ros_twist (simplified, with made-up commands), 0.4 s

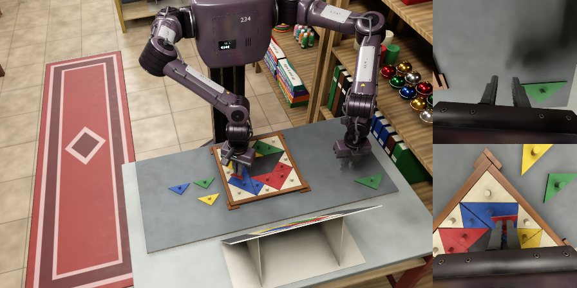R 501 -73 71, 0 -1 -100, -58 -82 1, 6. L 556 310 67, 0 0 -100, 10 99 0, 24. Base. Camera 1328 -243 1153, -67 8 -74, 17 98 -5

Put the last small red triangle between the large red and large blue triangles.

right_twist: {linear: {x: -0.040, y: 0.179, z: -0.020}, angular: {x: -0.01, y: 0.02, z: 1.44}}
right_gripper: {position: 0.006}
left_twist: {linear: {x: 0.102, y: 0.188, z: -0.026}, angular: {x: 0.00, y: 0.01, z: 0.36}}
left_gripper: {position: 0.024}
cmd_vel: {linear: {x: 0.000, y: 0.000}, angular: {z: 0.000}}
